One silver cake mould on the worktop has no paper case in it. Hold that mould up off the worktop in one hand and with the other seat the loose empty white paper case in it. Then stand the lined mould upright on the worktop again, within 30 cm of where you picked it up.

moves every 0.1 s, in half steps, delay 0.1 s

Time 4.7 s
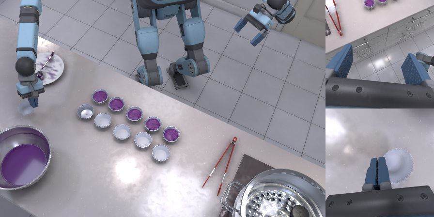C560 R372795420502589454425471441002e366739540 L592733472440565452449516585094e667769552

R581462523500484500500
R592470525500480500500
R598478525502478499500
R599484527502478499500
R599488527500478500500
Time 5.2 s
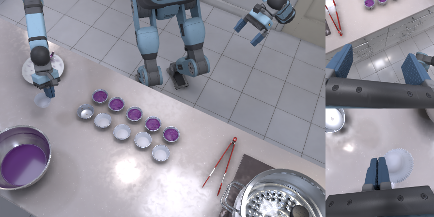C560 R394785426509589455435471430002e365733543 L592733472440565452449516585094e667769552

R600490529500478500500
R602492527502478499500
R601494526500478497500
R601498526499478498500
R599500527500478500500
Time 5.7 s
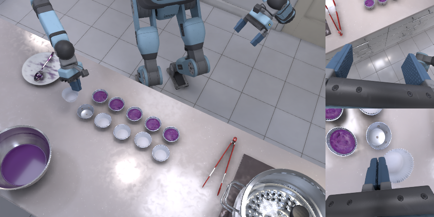C560 R422782433518589458450471418002e366736541 L592733472440565452449516585094e667769552

R601500526500478500500e514530469
R601502526500478500500e519534465
R601504526502478499500e520540464
R601510526502478499500
R600510524500478500500
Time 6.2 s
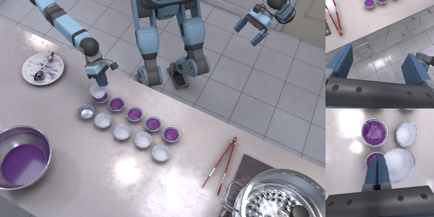C560 R449783441526589462468471410002e370745533 L592732472440565452449516585094e667769552

R600514524500478500500
R600518524500478500500
R598524523500478500500
R597530521500478500500
R590536519499480498500
